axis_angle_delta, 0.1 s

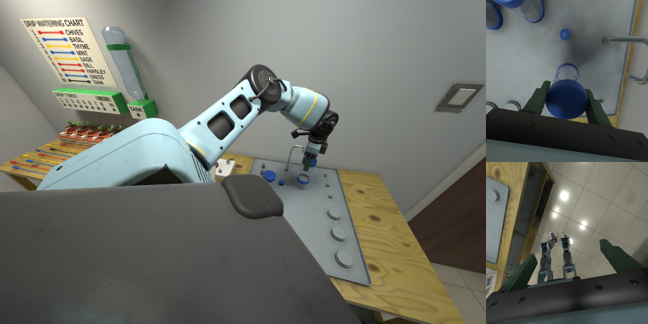R 329 -171 346, 0 1 -100, 0 -100 -1, 110. L 597 451 154, -1 0 -100, 82 57 -1, 57. Base. Head 66 39. Camera 120 74 608, 31 71 -63, 91 -41 0

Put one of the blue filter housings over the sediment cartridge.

right position: -0.4 0.3 0.2; rotation: -0.56 -0.83 0.04 0.4
left position: -0.4 0.3 0.1; rotation: -0.57 -0.81 0.11 0.4; gripper: 4.9
base: -3.0 2.4 0.2
head: 0.1 0.0
